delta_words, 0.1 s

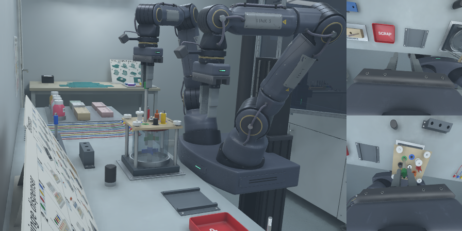R -82 122 1140, 0 100 0, -61 0 79, 15. L 95 152 851, 0 100 0, -38 0 92, 34. Base. Camera 432, 1 19 98, 100 -5 0

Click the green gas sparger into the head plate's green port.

R down 5 tipaway 0 close 15 L right 0 B500500500
